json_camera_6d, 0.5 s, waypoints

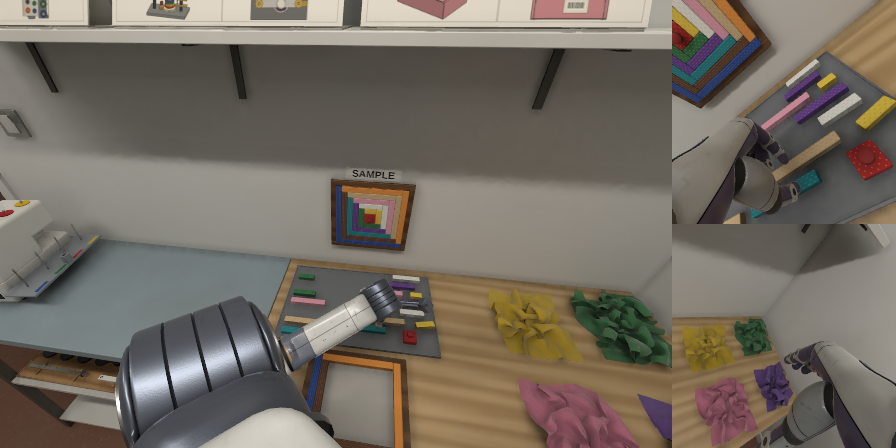R 448 45 308, 0 81 58, 86 -30 42, 96, tips 15 -12 123, 21 106 124, 4 106 125, -13 107 122, -28 104 102. L 118 261 806, -1 82 58, -11 57 -81, 13, tips 15 -27 125, 15 -67 125, 7 -44 74, -10 -40 66, -22 -39 60. Base. Camera 739, 0 -81 -58
{"right": {"position": [0.448, 0.045, 0.308], "rotation": [-0.518, -0.498, 0.696, 0.856, -0.302, 0.420], "gripper": 0.096, "thumb": [0.015, -0.012, 0.123], "index": [0.021, 0.106, 0.124], "middle": [0.004, 0.106, 0.125], "ring": [-0.013, 0.107, 0.122], "little": [-0.028, 0.104, 0.102]}, "left": {"position": [0.118, 0.261, 0.806], "rotation": [0.994, 0.068, -0.081, -0.106, 0.573, -0.813], "gripper": 0.013, "thumb": [0.015, -0.027, 0.125], "index": [0.015, -0.067, 0.125], "middle": [0.007, -0.044, 0.074], "ring": [-0.010, -0.040, 0.066], "little": [-0.022, -0.039, 0.060]}, "base": [0.000, 0.000, 0.000]}

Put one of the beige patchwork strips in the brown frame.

{"right": {"position": [0.448, 0.045, 0.308], "rotation": [-0.518, -0.499, 0.695, 0.856, -0.302, 0.420], "gripper": 0.096, "thumb": [0.015, -0.012, 0.123], "index": [0.021, 0.106, 0.124], "middle": [0.004, 0.106, 0.125], "ring": [-0.013, 0.107, 0.122], "little": [-0.028, 0.104, 0.102]}, "left": {"position": [0.124, 0.260, 0.832], "rotation": [0.995, 0.062, -0.083, -0.104, 0.609, -0.786], "gripper": 0.013, "thumb": [0.015, -0.027, 0.124], "index": [0.015, -0.067, 0.125], "middle": [0.007, -0.043, 0.074], "ring": [-0.010, -0.040, 0.066], "little": [-0.021, -0.039, 0.060]}, "base": [0.000, 0.000, 0.000]}
